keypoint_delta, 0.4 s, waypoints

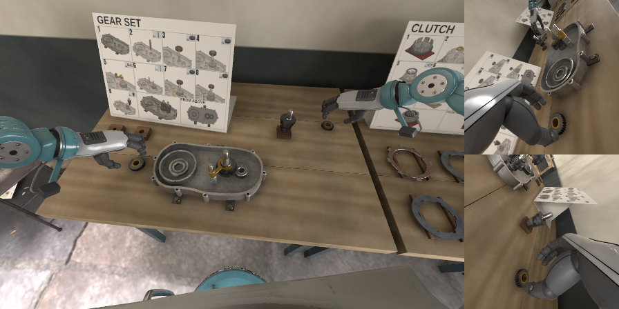R 322 412 426, 7 93 36, -92 -8 39, 47, tips 15 16 124, 24 78 125, 6 78 126. L -278 424 283, -2 98 21, -81 11 -58, 52, tips 15 -13 125, 24 -80 125, 6 -81 126. Base. Head -6 55. Camera 479, 0 82 57, 100 0 0

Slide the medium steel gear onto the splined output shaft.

R499500500505501499496500502t500500500i500500500m500500500 L497532537509499451502514447t500498500i500501500m500502500 B500500500 E501500
